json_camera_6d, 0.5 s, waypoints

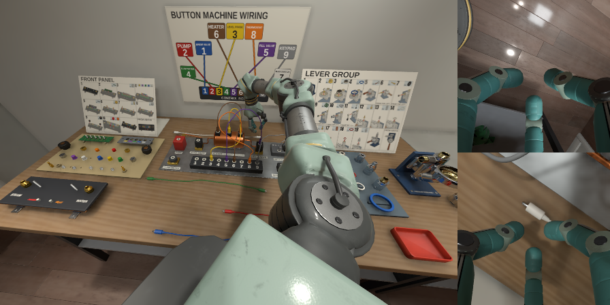R 148 -130 855, 27 69 67, -96 14 25, 23, tips 0 -19 146, 17 10 147, -17 10 147. L -433 392 160, -18 86 47, -58 30 -76, 25, tips 0 20 147, 18 -10 146, -18 -10 146. Base. Head -53 42. Camera 548, 0 -74 -68
{"right": {"position": [0.148, -0.130, 0.855], "rotation": [-0.076, 0.715, -0.695, -0.959, 0.138, 0.247], "gripper": 0.023, "thumb": [0.000, -0.019, 0.146], "index": [0.017, 0.010, 0.147], "middle": [-0.017, 0.010, 0.147]}, "left": {"position": [-0.433, 0.392, 0.160], "rotation": [0.793, 0.410, -0.451, -0.583, 0.295, -0.757], "gripper": 0.025, "thumb": [0.000, 0.020, 0.147], "index": [0.018, -0.010, 0.146], "middle": [-0.018, -0.010, 0.146]}, "base": [0.000, 0.000, 0.000], "head": [-0.921, 0.741]}

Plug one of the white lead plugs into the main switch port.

{"right": {"position": [0.151, -0.093, 0.885], "rotation": [-0.102, 0.711, -0.696, -0.956, 0.124, 0.267], "gripper": 0.023, "thumb": [0.000, -0.019, 0.146], "index": [0.017, 0.010, 0.147], "middle": [-0.017, 0.010, 0.147]}, "left": {"position": [-0.433, 0.392, 0.160], "rotation": [0.793, 0.411, -0.451, -0.584, 0.296, -0.756], "gripper": 0.024, "thumb": [0.000, 0.020, 0.147], "index": [0.017, -0.010, 0.146], "middle": [-0.017, -0.010, 0.146]}, "base": [0.000, 0.000, 0.000], "head": [-0.920, 0.741]}
